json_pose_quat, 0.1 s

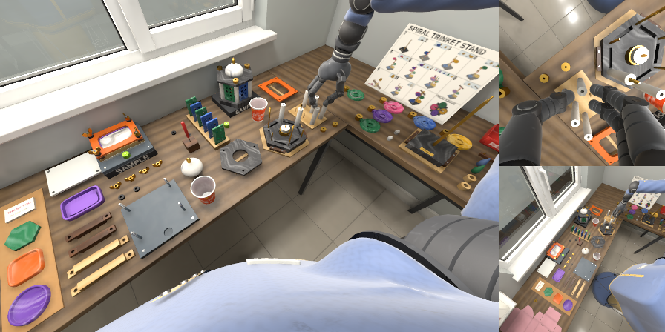R 730 -443 133, 1 7 -100, 21 97 7, 25, tips 0 -24 176, 15 23 178, -15 23 178. Base. Camera 126 -21 648, 55 -10 -83, -19 -98 0
{"arm": {"position": [0.730, -0.443, 0.133], "rotation": [0.002, 0.107, 0.994, 0.035], "gripper": 0.025, "thumb": [0.000, -0.024, 0.176], "index": [0.015, 0.023, 0.178], "middle": [-0.015, 0.023, 0.178]}, "base": [0.000, 0.000, 0.000]}

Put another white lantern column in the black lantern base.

{"arm": {"position": [0.729, -0.443, 0.126], "rotation": [0.004, 0.108, 0.994, 0.034], "gripper": 0.024}}
